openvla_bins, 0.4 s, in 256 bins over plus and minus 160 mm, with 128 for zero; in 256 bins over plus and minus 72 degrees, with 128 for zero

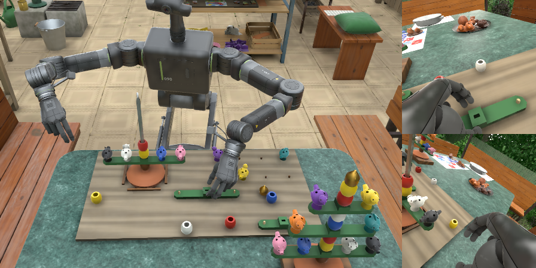R -465 3 1284, 21 82 54, 38 44 -81, 45, tips 15 17 124, 24 76 125, 6 77 125, -10 40 66, -22 39 60. L 33 187 1281, -47 70 54, -4 -63 77, 42, tips 15 -19 124, 23 -76 125, 6 -77 125, -10 -40 66, -21 -39 60. Base. Camera 999, 2 -78 -63

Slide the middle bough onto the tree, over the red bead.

128 128 128 128 128 128 118 128 128 128 128 128 128 128 128 128 128 128 128 128 128 128 122 137 135 127 128 128 69 128 124 128 128 135 129 128 135 129 128 128 128 128 128 129 128 128 128
